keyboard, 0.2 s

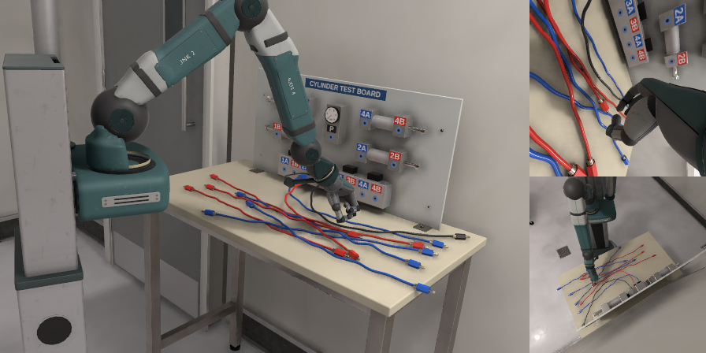R 246 494 1179, 33 89 -30, 64 2 77, 2, tips 18 34 104, 19 59 105, 6 43 72. Base. Camera 1396, 2 31 95, 100 -5 0

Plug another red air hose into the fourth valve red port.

> a12 f2 s14 i3 e6 j3 z2 thumb 0 1 1 index 0 2 1 middle 0 0 1
